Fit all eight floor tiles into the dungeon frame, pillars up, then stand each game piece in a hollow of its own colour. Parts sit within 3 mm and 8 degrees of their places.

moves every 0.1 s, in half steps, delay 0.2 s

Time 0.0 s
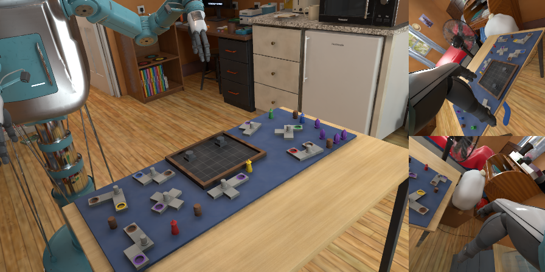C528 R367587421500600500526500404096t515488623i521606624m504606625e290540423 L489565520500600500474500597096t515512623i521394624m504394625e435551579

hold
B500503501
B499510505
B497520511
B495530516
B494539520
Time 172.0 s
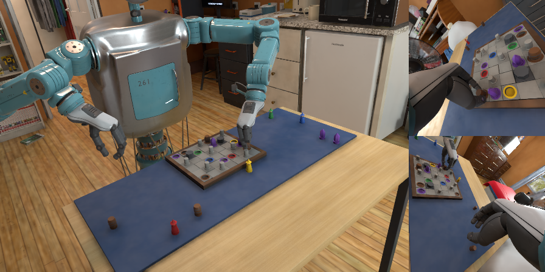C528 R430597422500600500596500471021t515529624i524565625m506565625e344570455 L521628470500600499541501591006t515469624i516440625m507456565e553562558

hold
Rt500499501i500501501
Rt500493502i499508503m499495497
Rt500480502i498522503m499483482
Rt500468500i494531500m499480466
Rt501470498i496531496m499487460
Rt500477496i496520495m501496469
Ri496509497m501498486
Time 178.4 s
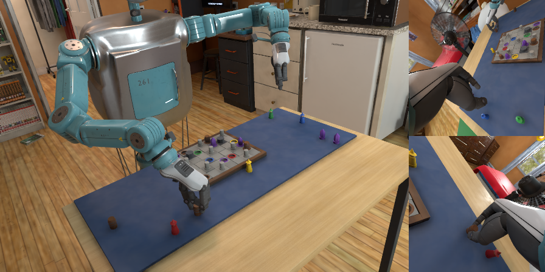C528 R481631402500600500585500448006t515531624i516560626m506544572e398586449 L556597514500600500502500600014t515474624i516432626m506457574e555552610

R505444545
R511440570m500500497
R514456592
R515478604
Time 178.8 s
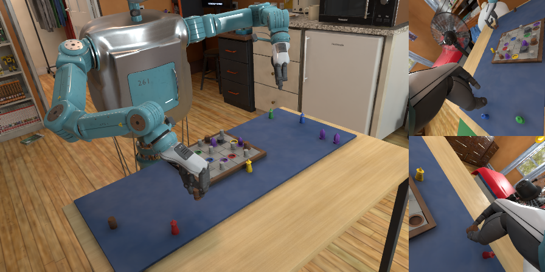C528 R482621409500600500585499448006t515531624i516560625m506544568e396584448 L556597514500600500502500600014t515474624i516432626m506457574e555552610

R515508598e499516504
R513530584
R510542556
R505540532 L500500500
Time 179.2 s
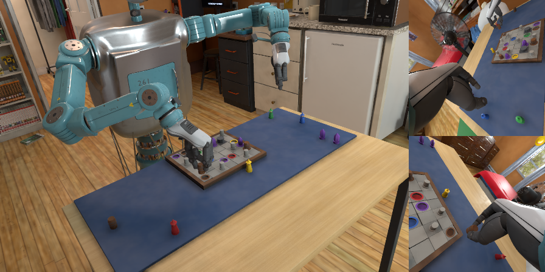C528 R485618429500600499585499447006t515531624i516560625m507544566e394586449 L556597514500600500502500600014t515474624i516432626m506457574e555553610

R502528514
R502514504
R500504500
R500502500
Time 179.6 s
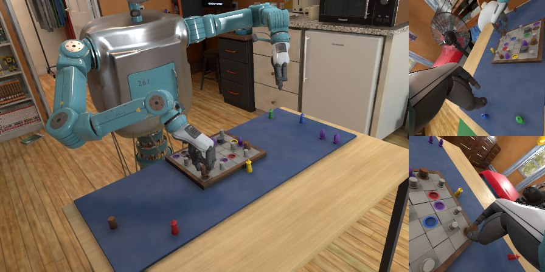C528 R486625436500600500585500448006t515531624i516560625m507544566e394591451 L556597514500600500502500600014t515474624i516432626m506457574e555553610

hold
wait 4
R500502500
R500504500
R498508499
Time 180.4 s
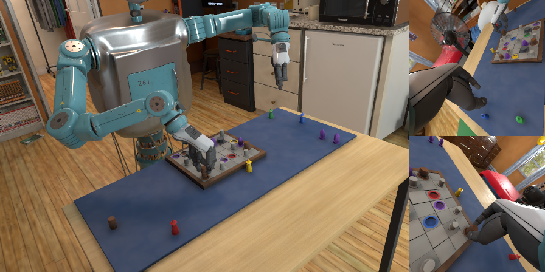C528 R487625436500600500585500448006t515531624i516560625m507544566e394591451 L556597514500600500502500600014t515474624i516432626m506457574e555553610

R498510499
R500512500
R500510500
R500510500
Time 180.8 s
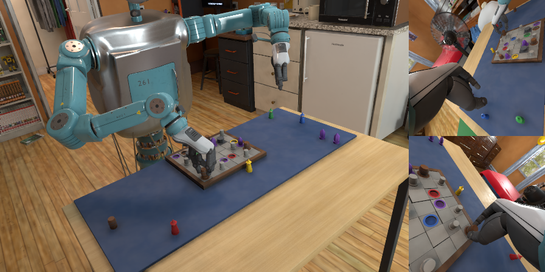C528 R486627435500600500585500448006t515531624i516560625m507544566e394592451 L556597514500600500502500600014t515474624i516432626m506457574e555553610

R500506500
hold
hold
hold
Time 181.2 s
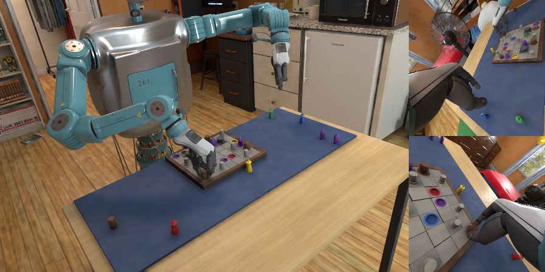C528 R486629435500600500585500448006t515531624i516560625m507544566e394593451 L556597514500600500502500600014t515474624i516432626m506457574e555553610

hold
Rt500504499i500496499
Rt500501500i500499500
Rt500499500i500501500
Rt500498500i500501500
Rt500498500i500502500
Rt500497500i500503500
Rt500496500i500505500m500500502
Rt500497500
Rt500499500m500500502
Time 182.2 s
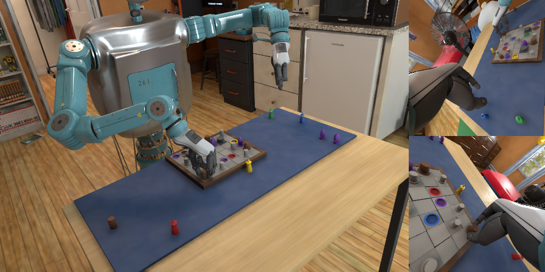C528 R486629435500600500585500448011t515528625i516564626m507544566e394593451 L556597514500600500502500600014t515474624i516432626m506457574e555553610

Rm500500502
R500498500m500500502
R500494500m500500502
R500484500m500500502
R497466498m500500502
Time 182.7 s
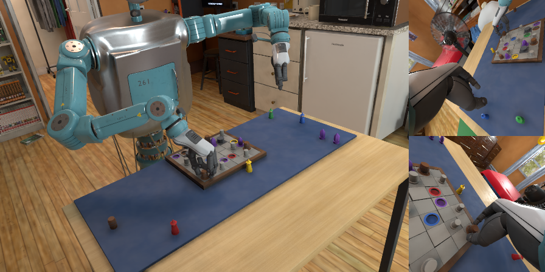C528 R486629435500600500585500448015t515526625i516567626m507544569e394593451 L556597514500600500502500600014t515474624i516432626m506457574e555553610

R489454491m500500502
R470452479m500500502
R449460468m500500502
R426478452
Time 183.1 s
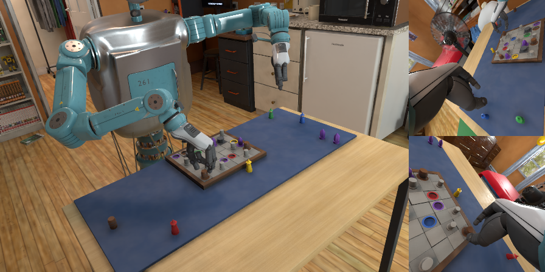C528 R485622435500600500585500448015t515526625i516567626m507544572e393590450 L556597514500600500502500600014t515474624i516432626m506457574e555553610

R410492443m500500502e418480492
R402498436
R399498434
R398500433
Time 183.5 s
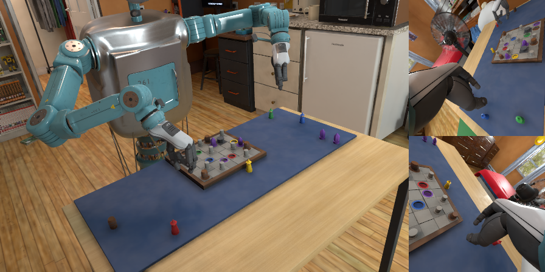C528 R471617425500600500585500448014t515526625i516567626m507544574e380586448 L556597514500600500502500600014t515474624i516432626m506457574e555553610

R399500434
R399500434
R402502436
R415504443
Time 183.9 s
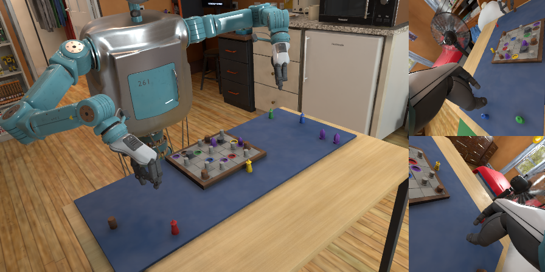C528 R450617411500600500585500448014t515526625i516567626m507543575e363582450 L556597514500600500502500600014t515474624i516432626m506457574e555553610

R432508454
R453516469
R475520483
R491516493
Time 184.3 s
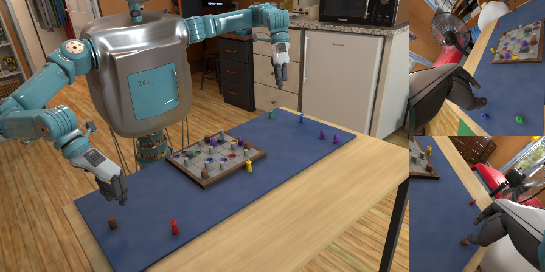C528 R431617399501600500585500448014t515526625i516567626m507544575e352578453 L556597514500600500502500600014t515474624i516432626m506457574e555553610

R497510498
hold
hold
hold
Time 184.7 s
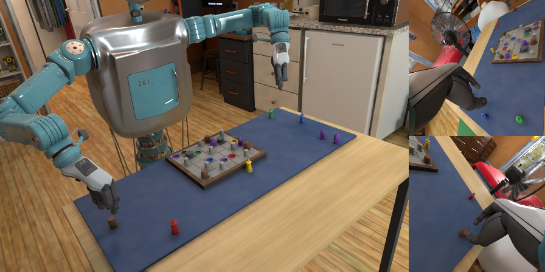C528 R428621397500600500585500448014t515526625i516567626m507544575e351579453 L556597514500600500502500600014t515474624i516432626m506457574e555553610

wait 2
R502502501t500499500i500501500
R502506501
R500514500
R498520499
R500528500
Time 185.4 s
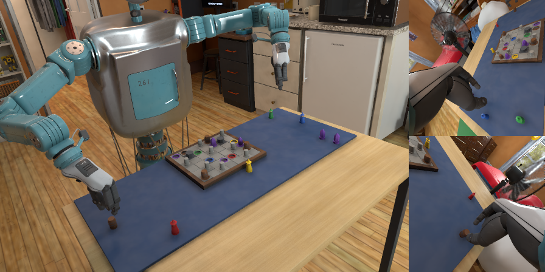C528 R428621397500600500585500448015t515525625i516568626m507544575e351579453 L556597514500600500502500600014t515474624i516432626m506457574e555553610

R500534500
R500532500
R500526500
R502516501e501498498
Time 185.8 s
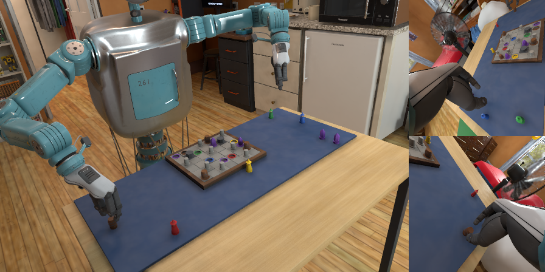C528 R428627397500600500585500448016t515525625i516568626m507544575e352581454 L556597514500600500502500600014t515474624i516432626m506457574e555553610

R500508500
hold
R500502500
hold
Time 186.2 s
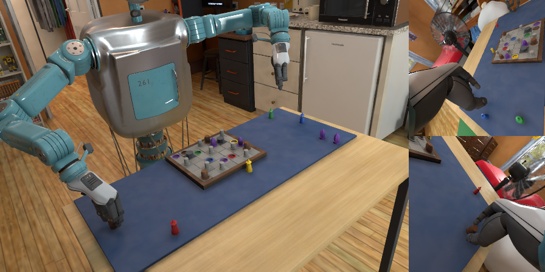C528 R428631397500600500585500448016t515525625i516568626m507544575e352581454 L556597514500600500502500600014t515474624i516432626m506457574e555553610

hold
Rt500504500i499496500
Rt500506500i500494500
Rt500506500i500494500
Rt500505500i501493500
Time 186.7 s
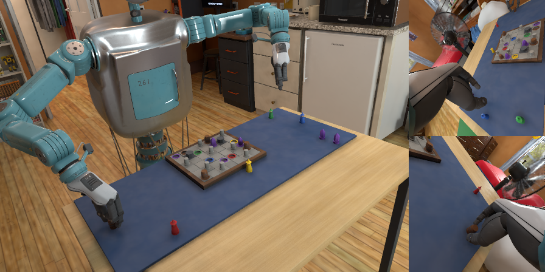C528 R428631397500600500585500448013t515527625i515567626m507544575e352581454 L556597514500600500502500600014t515474624i516432626m506457574e555553610

Rt500505500i501493500
Rt500502499i500497499
R500500500t501506498i501494498m500500497
Rt501507497i501494497
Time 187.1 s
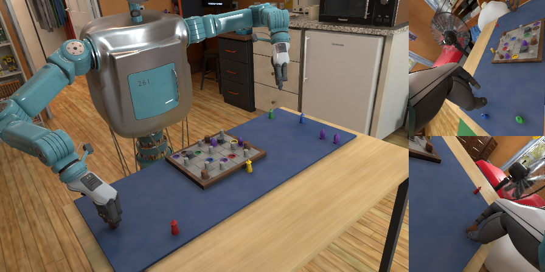C528 R428631397500600500585500448007t515531625i516561627m507544575e352581454 L556597514500600500502500600014t515474624i516432626m506457574e555553610

Rt501509498i501492498m500500497
R500494500m500500497
R502488501m500500497
R504470508500498500500
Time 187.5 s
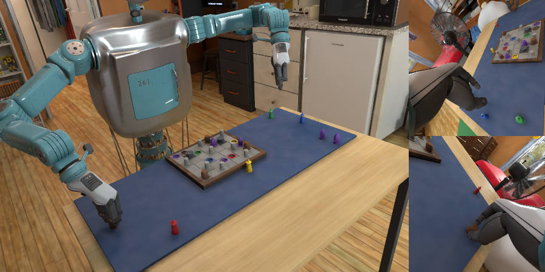C528 R428631397500600500585500448006t515532624i516561626m507544572e352581454 L556597514500600500502500600014t515474624i516432626m506457574e555553610

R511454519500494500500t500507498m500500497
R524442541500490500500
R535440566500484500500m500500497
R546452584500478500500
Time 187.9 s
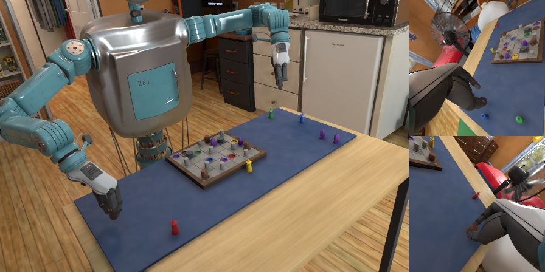C528 R430624400500600500587500450006t515532625i515561626m507544568e351580454 L556597514500600500502500600014t515474624i516432626m506457574e555553610

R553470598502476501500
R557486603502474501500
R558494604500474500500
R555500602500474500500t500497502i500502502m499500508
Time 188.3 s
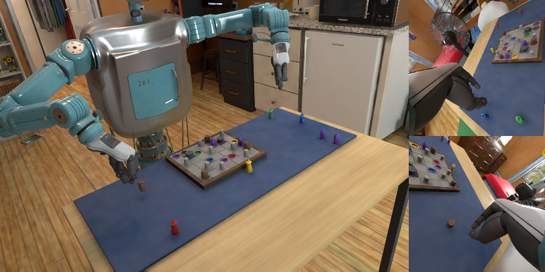C528 R440615419500600500593500464000t515538623i517554624m507544566e351578453 L556597514500600500502500600014t515474624i516432626m506457574e555553610

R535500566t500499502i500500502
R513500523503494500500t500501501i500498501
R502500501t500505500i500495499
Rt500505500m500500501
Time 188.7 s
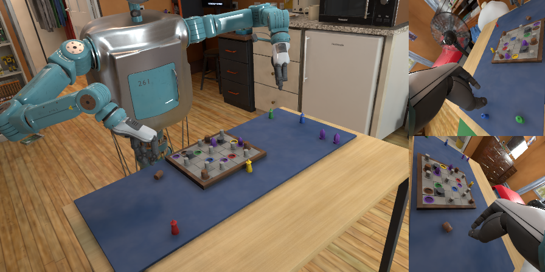C528 R449614435500600499597500478000t515536624i516555626m506544573e356581452 L556597514500600500502500600014t515474624i516432626m506457574e555553610

R500500500t500501500i500500499
Rt500494500i499511501
Rt500488500i498516501
Rt500487500i499515500
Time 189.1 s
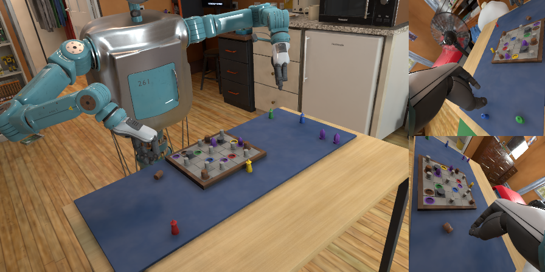C528 R449614435500600500598500478000t515539625i516553625m506544574e356581452 L556597514500600500502500600014t515474624i516432626m506457574e555553610

hold
Ri500503499
Rt500498500
hold
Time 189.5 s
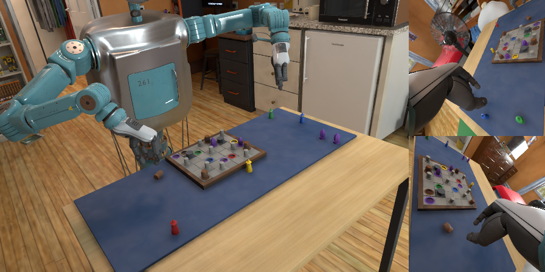C528 R449614435500600500598500478014t515527625i515568625m506544574e356581452 L556597514500600500502500600014t515474624i516432626m506457574e555553610

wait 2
R500500503496500502500
R502500507490502503500
R505502519478506506500
R508506532465508508500
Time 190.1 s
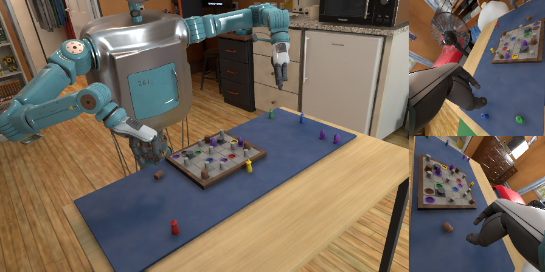C528 R449614436499600498598501478015t515525625i515568625m506544574e356581452 L556597514500600500502500600014t515474624i516432626m506457574e555553610

R512508543452510513500
R516510548442514518500
R519510550438516520500
R517514549437516522500
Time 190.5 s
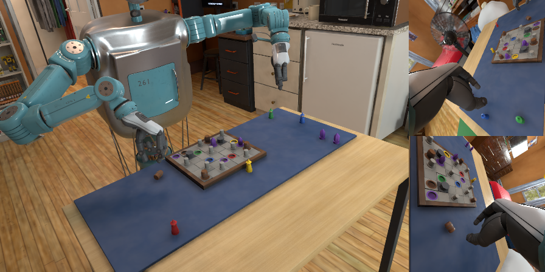C528 R451616442490595471596501471016t515525625i515568625m506544574e360584451 L556597514500600500502500600014t515474624i516432626m506457574e555553610

R515524545443514521500
R514536541451512520500
R509544530465508516500
R506544518477504510500
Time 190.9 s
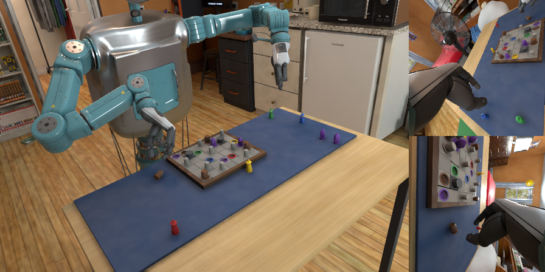C528 R453619450473572436592500461016t515525625i515568625m506544574e381594452 L556597514500600500502500600014t515474624i516432626m506457574e555553610

R502532507
R500518503
R500508500
hold
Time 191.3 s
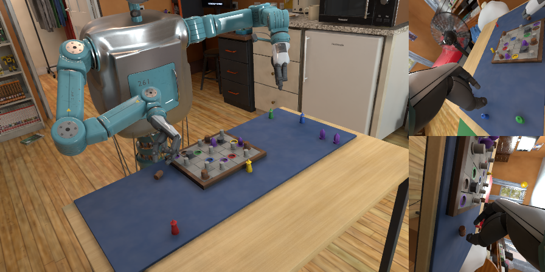C528 R454626453467561428591499458016t515525625i515568625m506544574e390600455 L556597514500600500502500600014t515474624i516432626m506457574e555553610

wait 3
R500502500
R498502499
R498504496
R498506496
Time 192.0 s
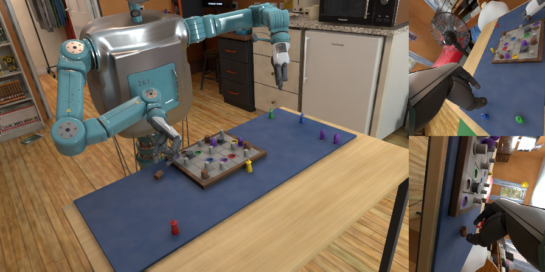C528 R454627453467561428591500458016t515525625i515568625m506544574e389600456 L556597514500600500502500600014t515474624i516432626m506457574e555553610

R497510495
R496510492
R496510492
R498508493499500502500
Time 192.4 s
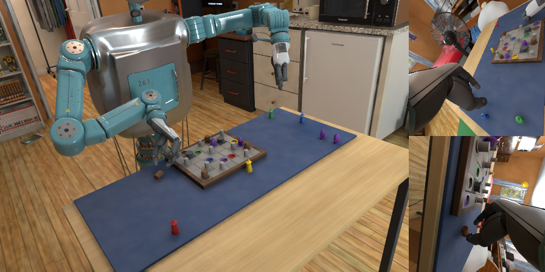C528 R454628452467561428591500458016t515525625i515568625m506544574e388600456 L556597514500600500502500600014t515474624i516432626m506457574e555553610

R498508493e498494496
R498510493
R498510493
R497510495
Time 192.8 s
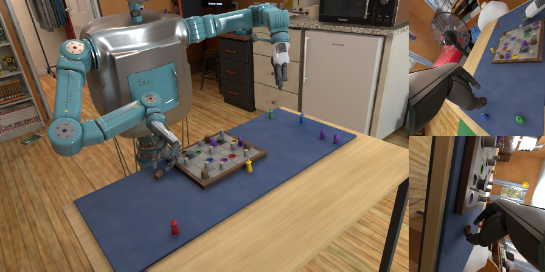C528 R453630451467560428591500458016t515525625i515568625m506544574e387600455 L556597514500600500502500600014t515474624i516432626m506457574e555553610

R497508495
R498508493
R498510493
R497508495
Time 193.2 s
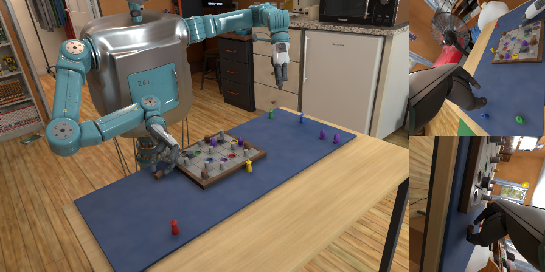C528 R452632449467560428591500458016t515525625i515568625m506544574e385600455 L556597514500600500502500600014t515474624i516432626m506457574e555553610

R498506496
hold
hold
R500500500t500502500
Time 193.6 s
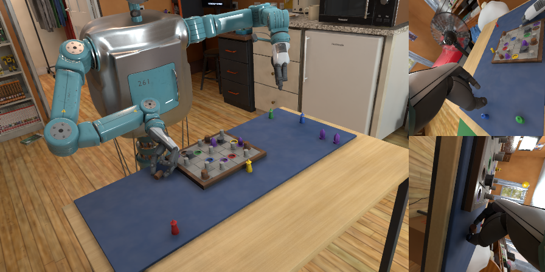C528 R452634448467560428591500458016t515525625i515568625m506544574e384600455 L556597514500600500502500600014t515474624i516432626m506457574e555553610

Rt500506500i500496500
hold
Rt500506500i500496500
Rt500505500i500496500
Rt500505500i500496500
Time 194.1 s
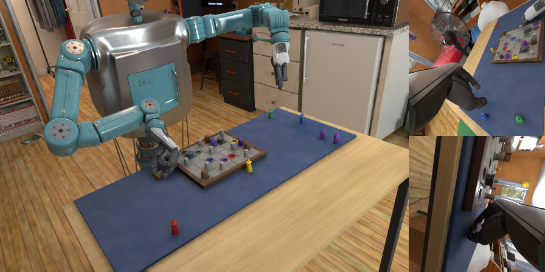C528 R452634448467560428591500458009t515530625i516565625m506544574e384600455 L556597514500600500502500600014t515474624i516432626m506457574e555553610

Rt500501500i500499500
Rt500505498i500496498m500500499
Rt501506498i501494498m500500497
R500498500t501507498i501493499
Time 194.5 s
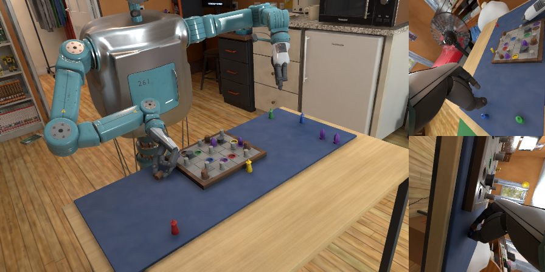C528 R452634448467560428591500458006t515533625i515564626m506544574e384600455 L556597514500600500502500600014t515474624i516432626m506457574e555553610

R500492500i501494499m500500497
R502478501501498498500t500507498m500500497
R503460502507496498500m500500497
R511442506519494492500
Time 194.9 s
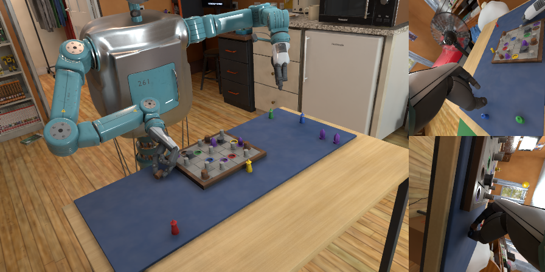C528 R452633448467560428591500459005t515533625i516563626m506544571e384600455 L556597514500600500502500600014t515474624i516432626m506457574e555553610

R518430509530490488500m500500497e493466479
R525432514542486485500
R529444518552482482500
R530462521558480482500
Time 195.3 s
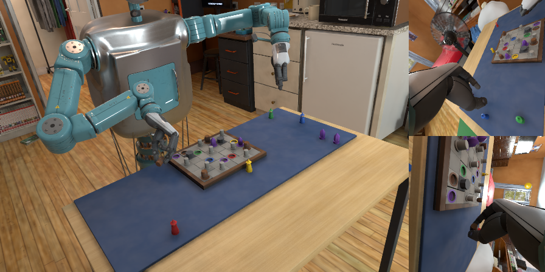C528 R455621450476574437593500464005t515534624i516563626m506544567e383595452 L556597514500600500502500600014t515474624i516432626m506457574e555553610

R528480522559478483500
R526492523560480486500
R523498523561480487500
R522500524563480491500
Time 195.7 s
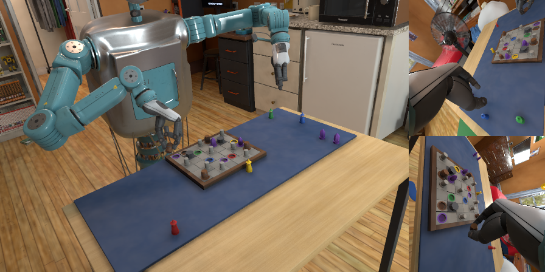C528 R462614456493595470598501479005t515534624i516563626m506544567e378590450 L556597514500600500502500600014t515474624i516432626m506457574e555553610

R520502526563480494500
R519504528562480495500
R517510531562480495500
R513520528557482499500
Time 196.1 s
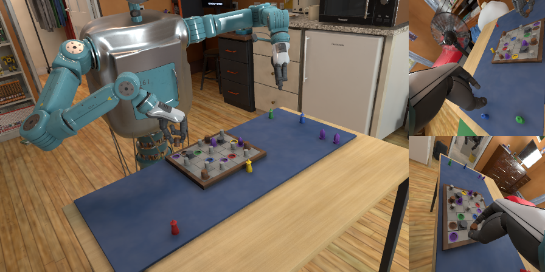C528 R467614463499599514600501494005t515534624i516563626m506544567e375591451 L556597514500600500502500600014t515474624i516432626m506457574e555553610

R512536527550484501500
R508544522537486501500
R505546514524492501500
R502536507512496501500
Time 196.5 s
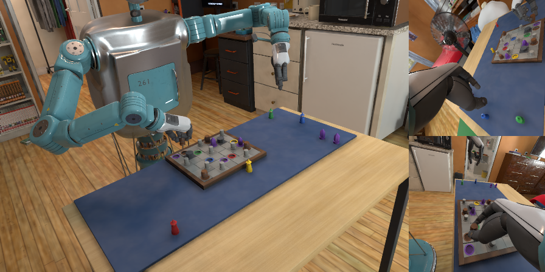C528 R469619470496586551600500507005t515534624i516563626m506544567e379596453 L556597514500600500502500600014t515474624i516432626m506457574e555553610

R500522503
hold
hold
R500500500
